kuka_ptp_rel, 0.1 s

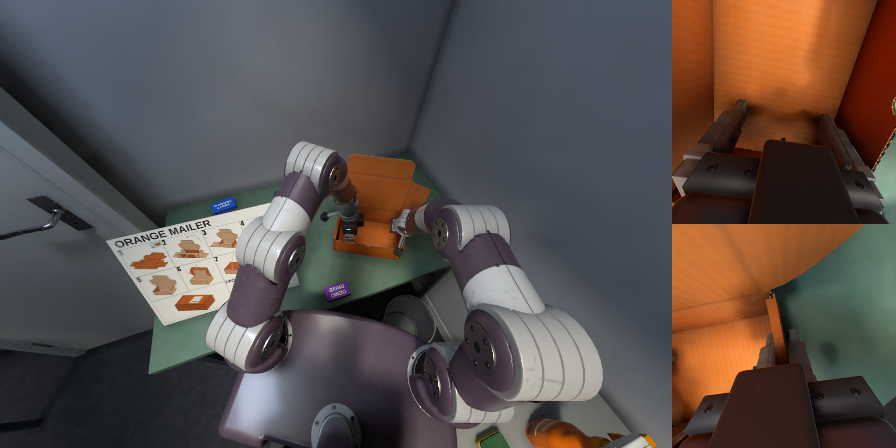R joints -11 10 72 65 -66 10 74, 526 -133 819, 49 -7 -87, -1 -100 8, 16. L joints -14 49 10 93 23 28 -94, 480 39 797, 1 -19 -98, -100 -3 0, 93. Torso joints 654. Base. Head 12 54. Camera 9 14 1520, 57 12 -81, 20 -98 0

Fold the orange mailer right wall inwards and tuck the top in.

R: GRIP(10.5)
L: GRIP(93.9)
